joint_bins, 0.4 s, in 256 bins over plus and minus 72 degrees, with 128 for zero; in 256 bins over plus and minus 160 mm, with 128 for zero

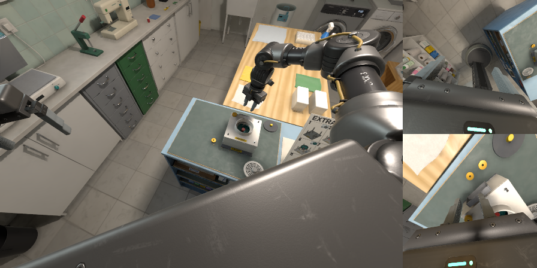R joints 88 48 -114 75 -65 5 11, 548 -462 142, -1 0 -100, -95 -31 0, 40. L joints -47 137 72 128 -81 32 172, 410 280 453, 0 0 -100, 0 -100 0, 110. Torso joints 941. Base. Head -20 58. Camera 115 -23 743, 50 -18 -85, -34 -94 0

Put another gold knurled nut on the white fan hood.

118 122 115 112 147 135 88 92 128 128 128 128 128 128 128 255 128 128 128 128 128 128
